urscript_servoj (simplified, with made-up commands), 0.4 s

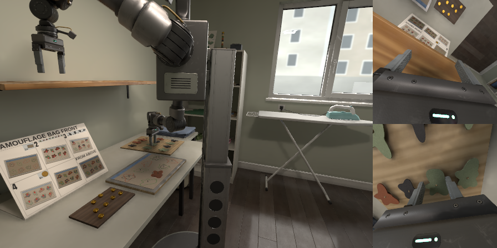R joints 1 2 49 92 14 -94 -45, 283 -540 29, 0 0 -100, 31 95 0, 52. L joints 125 8 -113 84 -78 36 163, 550 99 540, 0 0 -100, 0 100 0, 110. Torso joints 878. Base. Camera 14 881 524, 1 -97 -23, -100 -2 2
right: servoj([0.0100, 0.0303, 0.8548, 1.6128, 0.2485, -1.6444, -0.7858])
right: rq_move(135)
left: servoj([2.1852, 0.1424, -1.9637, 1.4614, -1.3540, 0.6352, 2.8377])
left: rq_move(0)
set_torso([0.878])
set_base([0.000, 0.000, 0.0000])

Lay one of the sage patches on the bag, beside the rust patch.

right: servoj([-0.0708, -0.0076, 0.7484, 1.8166, 0.2484, -1.7619, -0.7207])
right: rq_move(157)
left: servoj([2.1855, 0.1447, -1.9632, 1.4638, -1.3537, 0.6345, 2.8381])
